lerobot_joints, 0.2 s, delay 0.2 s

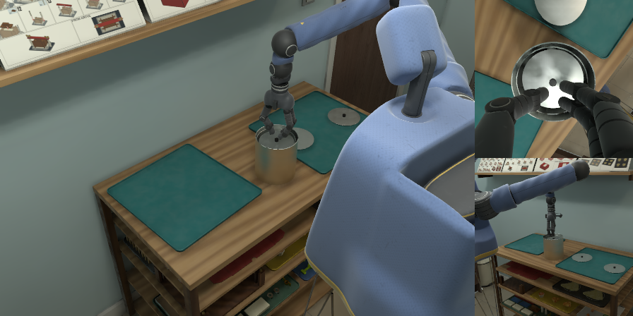R joints 112 36 -116 119 -71 10 -39, 662 -160 1045, 0 1 -100, -87 -50 0, 16, tips 0 -20 176, 15 18 178, -15 19 178. Torso joints 766. Base. Camera -423 816 2081, 63 -46 -63, -59 -81 -1
{"j1.pos": 112.3, "j2.pos": 36.5, "j3.pos": -115.7, "j4.pos": 119.1, "j5.pos": -70.7, "j6.pos": 9.6, "j7.pos": -39.4, "grip.pos": 10, "thumb_x.pos": 0.0, "thumb_y.pos": -19.9, "thumb_z.pos": 176.4, "index_x.pos": 15.2, "index_y.pos": 18.5, "index_z.pos": 178.1, "middle_x.pos": -15.2, "middle_y.pos": 18.7, "middle_z.pos": 178.3, "t1.pos": 765.7, "forward.pos": 0.0, "left.pos": 0.0, "turn_left.pos": 0.0}

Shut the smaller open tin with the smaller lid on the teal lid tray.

{"j1.pos": 115.3, "j2.pos": 43.9, "j3.pos": -119.2, "j4.pos": 117.1, "j5.pos": -71.9, "j6.pos": 11.0, "j7.pos": -49.4, "grip.pos": 11, "thumb_x.pos": 0.0, "thumb_y.pos": -20.3, "thumb_z.pos": 176.2, "index_x.pos": 15.2, "index_y.pos": 18.7, "index_z.pos": 178.1, "middle_x.pos": -15.2, "middle_y.pos": 18.4, "middle_z.pos": 178.5, "t1.pos": 765.6, "forward.pos": 0.0, "left.pos": 0.1, "turn_left.pos": 0.0}
